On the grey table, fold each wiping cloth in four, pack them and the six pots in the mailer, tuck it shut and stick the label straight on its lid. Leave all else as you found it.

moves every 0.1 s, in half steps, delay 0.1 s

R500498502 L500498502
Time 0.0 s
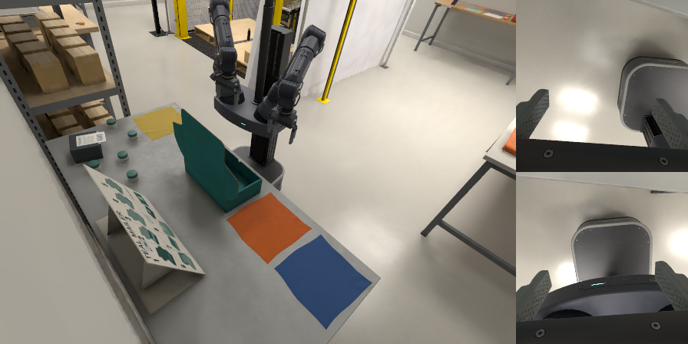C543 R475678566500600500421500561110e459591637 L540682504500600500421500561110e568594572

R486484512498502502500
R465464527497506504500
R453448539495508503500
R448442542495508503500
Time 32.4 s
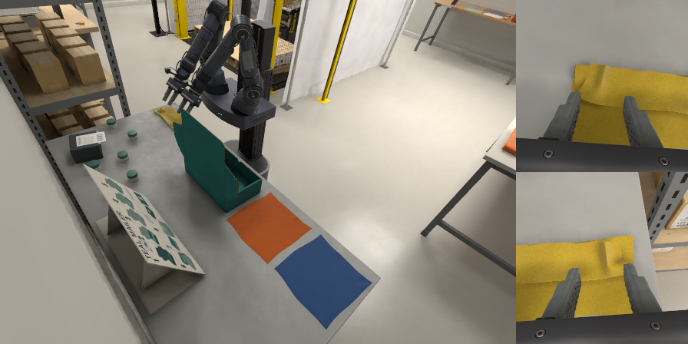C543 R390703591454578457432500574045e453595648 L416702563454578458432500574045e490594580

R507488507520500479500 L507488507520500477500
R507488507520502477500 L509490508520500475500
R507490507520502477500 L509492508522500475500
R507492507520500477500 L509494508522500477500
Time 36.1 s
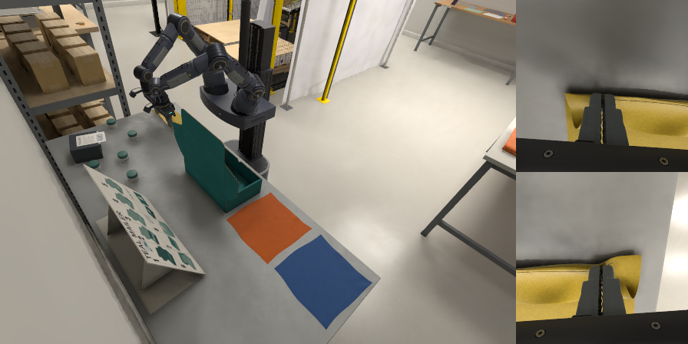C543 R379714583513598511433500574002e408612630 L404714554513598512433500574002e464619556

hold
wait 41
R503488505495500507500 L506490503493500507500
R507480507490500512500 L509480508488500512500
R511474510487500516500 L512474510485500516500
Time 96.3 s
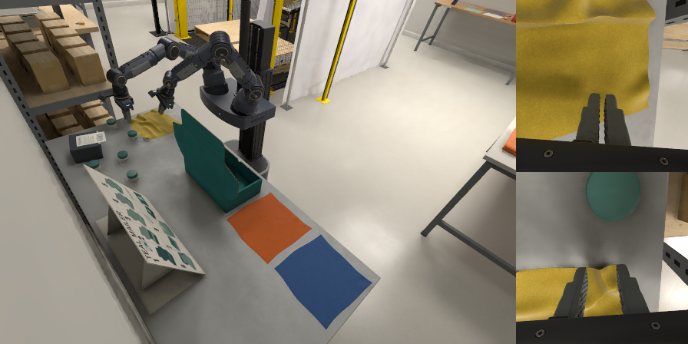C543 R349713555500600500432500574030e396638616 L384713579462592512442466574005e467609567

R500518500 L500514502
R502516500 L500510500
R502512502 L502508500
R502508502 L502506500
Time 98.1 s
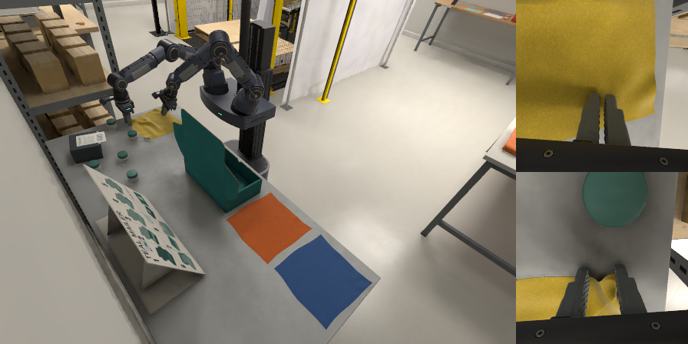C543 R348717555500600500432500574027e395640615 L386716582462592512442466574005e466609569

L516504515
L513504516
L513504516
hold
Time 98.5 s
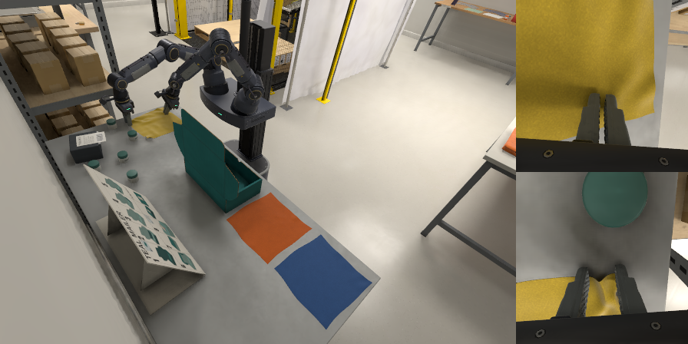C543 R348717555500600500432500574027e395640615 L389716585462592512442466574005e467608570

L507504505
hold
hold
R502506502500500500515
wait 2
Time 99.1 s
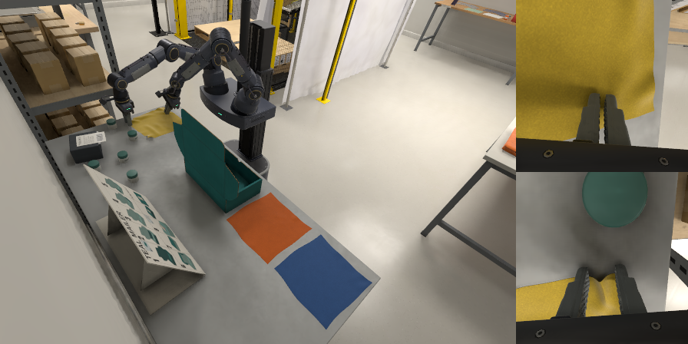C543 R348717555500600500432500574027e395640615 L389716586462592512442466574005e467607571

hold
hold
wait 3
R504484503500500500497 L507480497500500498535
R505460505 L512458490500502498500
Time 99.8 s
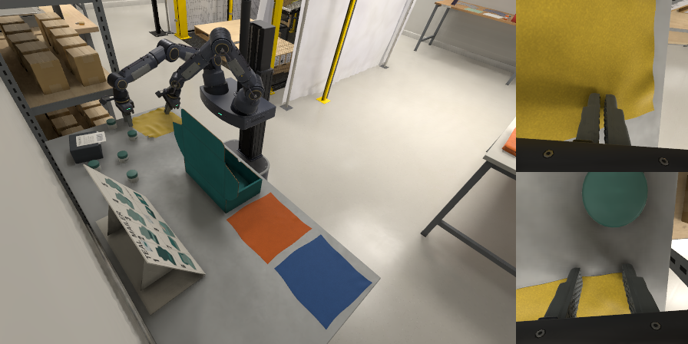C543 R348717555500600500432500574042e395640615 L389716586462592512442466574005e467607571

R509444506500496502500 L513448484498504498500
R511446510500492502500 L515452480497508495500
R513450516500482500500 L518456477493518493500
R518452523500472500500 L519460471490524488500
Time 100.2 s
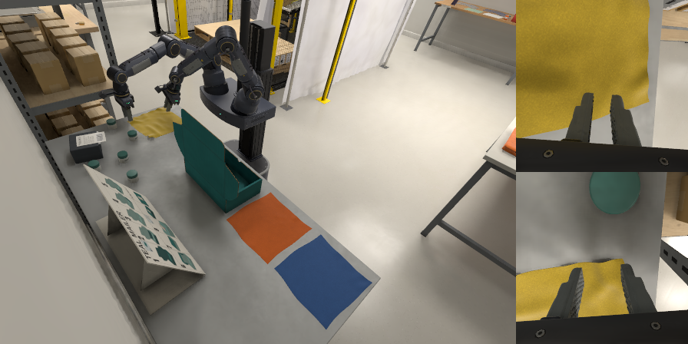C543 R350708556500600500430500572039e397634617 L392707583464593512443468576025e474604569

R523450530500468500500e520450524 L520460465490528486500
R527450535500468500500 L522462463490528484500
R530452538500468500500 L523464459488528486500
R532454540502468500500 L521464457488528486500
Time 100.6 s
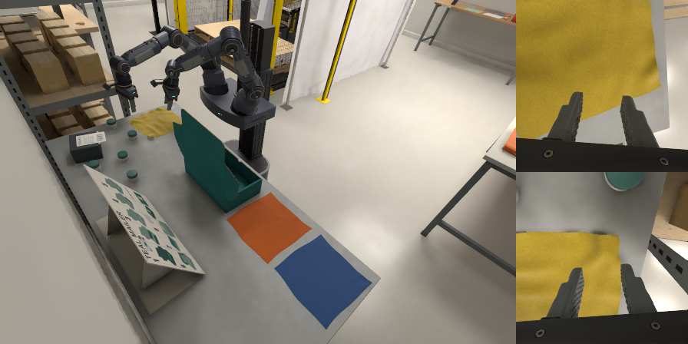C543 R354698561500600499417500555039e401623623 L396699576475596512457478587040e479603567

R532462540502468500500 L519468457488528486500
R530466538500468500500 L520470455489528484500
R525472533500468500500 L517474458489528484500
R520478526500468498500 L515476462490528486500
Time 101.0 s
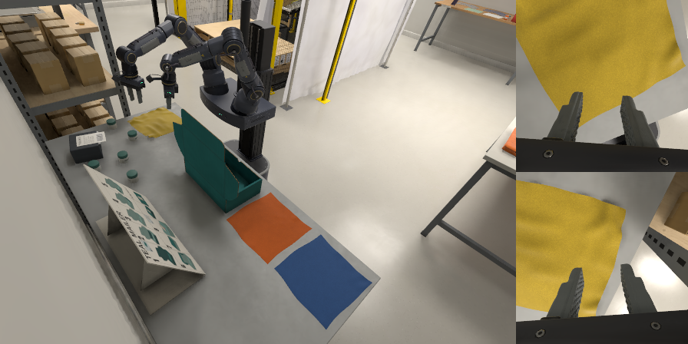C543 R360690569499600499406500534039e405612632 L400692566488599507474490596040e480604565

R517484521502468498500 L512480466490530486500
R515488519502468500500 L509484471490530488500
R513488516500468500500 L504486476491530492500
R513490516500468500500 L501488480496532497500
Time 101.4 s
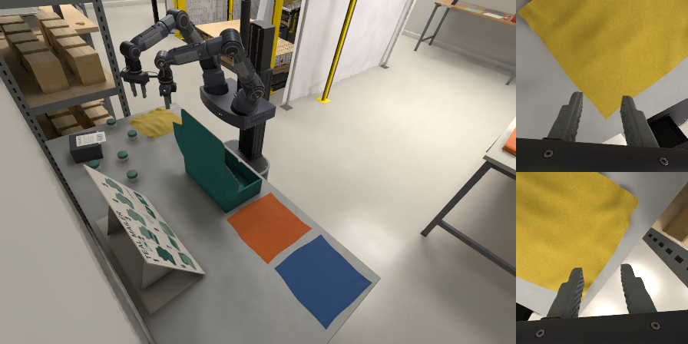C543 R364687574500600500401500511039e406608637 L403688558498600502495498600040e478605564

R513490516500468500500 L501490480500534500500
R514492514500468500500 L501490480500534500500
R512492514500468500500 L501488484500532500500
R512492514500468500500 L501490484500532500500
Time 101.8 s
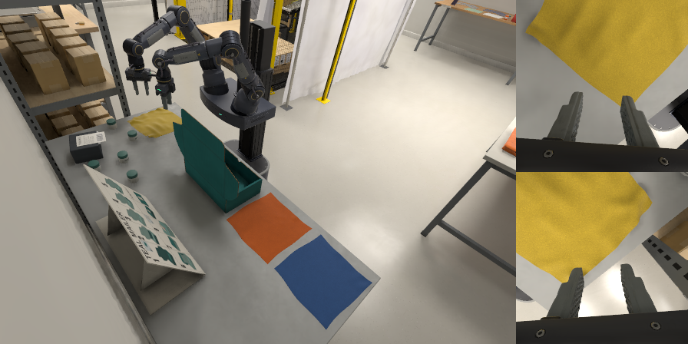C543 R366685577500600500401500488039e406605642 L403685554500600500519500598040e478606562

R510492512500468500500 L501490484498534500500
R511494510500470500500 L500492486498534500500
R509494510500468500500 L500494486500532500500
R509494510500468500500 L498494488500532500500e499512482
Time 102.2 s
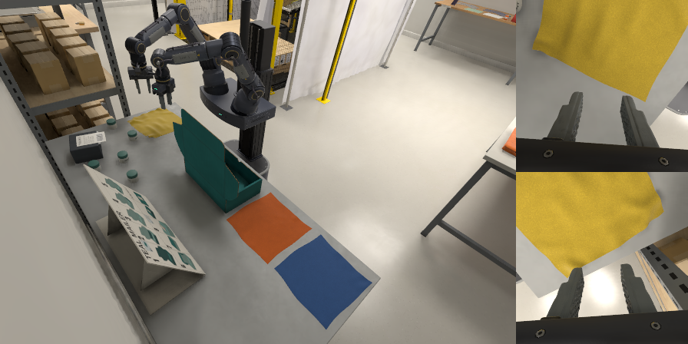C543 R368683579500600500406500465039e406604645 L403684550500600500542500591040e479607560

R507496509500468500500 L498494489500534500500
R507496505500468500500 L498496489500534500500
R505496505500468500500 L497496491500532500500
R504498503500470500500 L497496493500530500500
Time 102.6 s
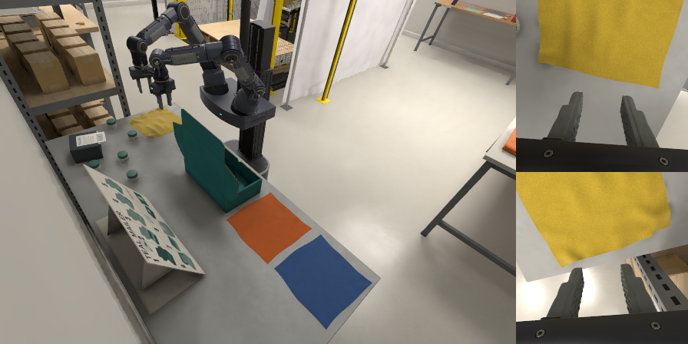C543 R370683580500600500417500444039e405603648 L402683548500600500563500577040e479609557

R504498503500482500500 L498498498500520502500
R502498502
hold
hold
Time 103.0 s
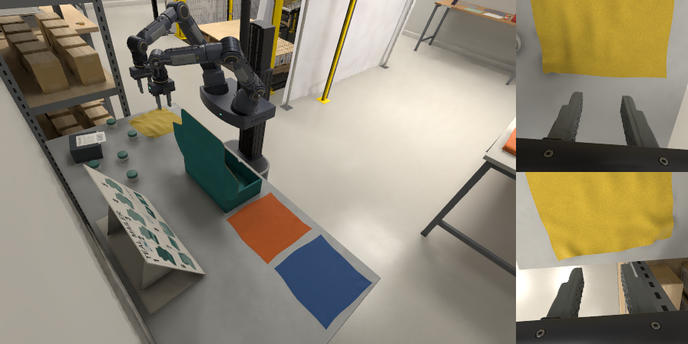C543 R370682581500600500426500432039e404603649 L401683547500600500574500567040e479610556

R496540497500498500500 L499538504500496500500
R493580493500494500500 L499578508500494500500
R491596490500492500500 L501596508500492498500
R493584493500492500500 L501584508500492500500
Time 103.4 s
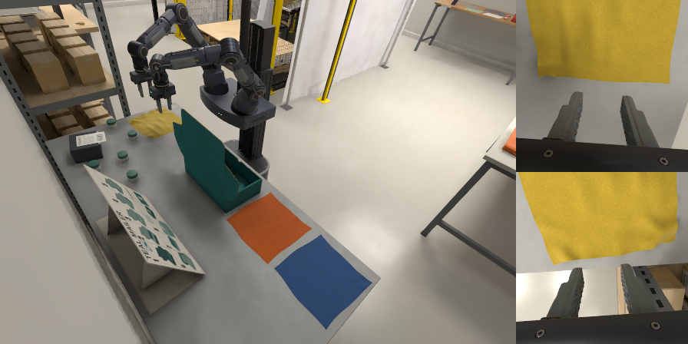C543 R369691580500600500428500431039e402605646 L401691547500600500573500569040e477612555

R495572495500494500500e487526467 L501574508500492500500
R495566495500494502500 L501566506500494500500
R497552495500492502500 L501552504500494500500
R498542500500492500500 L501540504500494502500
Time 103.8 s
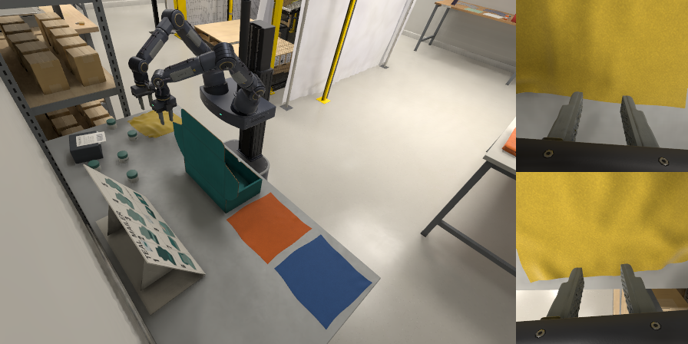C543 R367707578500600500431500428039e399611639 L401707548500600500569500573040e472616553

R500530500 L500530502
R502524502 L502526502500498500500
R502520502 L502522500
R502518502 L502516500
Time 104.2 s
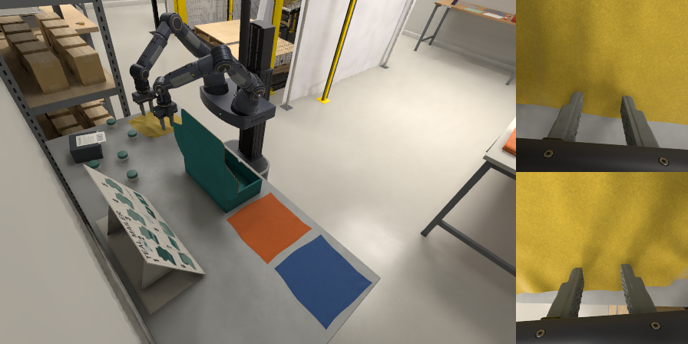C543 R367715578500600500434500425039e397614637 L401715549500600500566500575040e470619552

R502512500 L502510500
R500506500 L502506502
hold
hold
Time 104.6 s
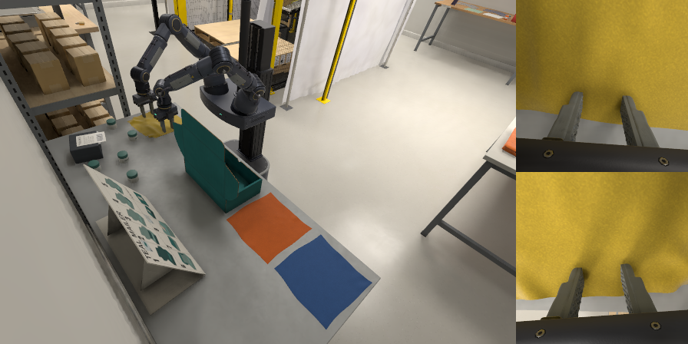C543 R367717578500600500434500425039e397615636 L401718549500600500566500575040e469620551

hold
R502504502500500500490 L500502502500500500490
R502504502500500500490
R502504500500500500490
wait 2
